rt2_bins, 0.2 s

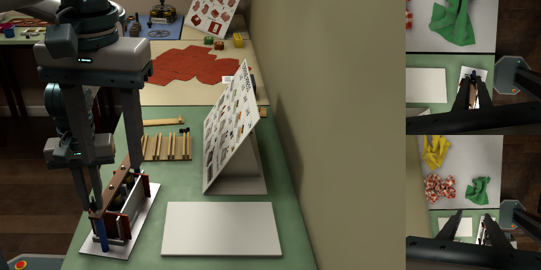R 627 -397 448, 0 0 -100, -99 13 0, 60. L 500 -219 184, 0 0 -100, -98 -19 0, 17. Base. Camera 780 -819 758, -5 84 -54, 100 5 -1

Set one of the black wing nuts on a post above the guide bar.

0 128 128 128 128 128 128 135 126 135 128 129 128 127 229 128 128 128
